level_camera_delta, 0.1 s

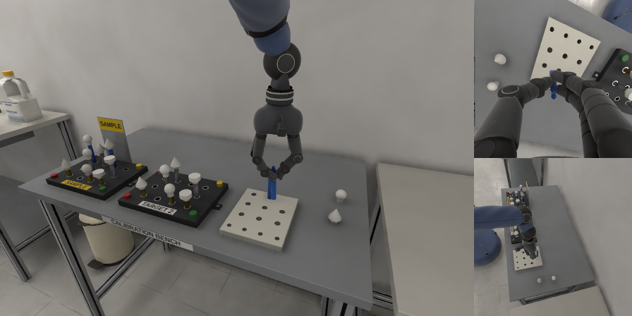R 88 323 558, -1 100 1, -100 -1 9, 0, tips 0 -12 176, 15 4 176, -15 15 179. Base. Camera 462, -1 45 89, 100 2 0

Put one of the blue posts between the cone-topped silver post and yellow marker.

R455490525499488501500t500506498i500500500m500491497 B500500500
